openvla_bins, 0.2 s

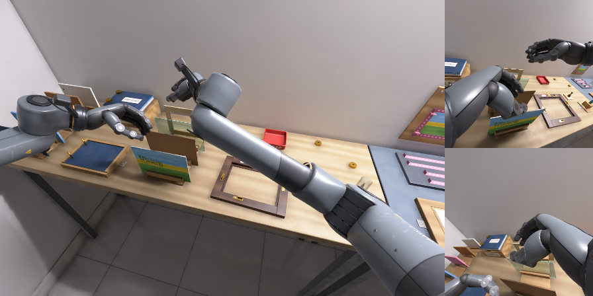R -137 -155 599, -80 20 57, 30 -69 66, 24, tips 17 26 123, 25 67 124, 6 67 125, -14 67 121. L -222 -46 584, 78 56 28, -24 68 -69, 24, tips 17 -27 123, 25 -67 124, 6 -67 124, -14 -67 121. Base. Head 0 45. Camera 1433, 0 -71 -70

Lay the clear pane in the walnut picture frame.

128 136 164 121 131 115 64 128 128 128 128 128 128 128 128 128 128 128 128 128 128 128 128 128 128 65 128 128 128 128 128 128 128 128 128 128 128 128 128 128 128 128 128
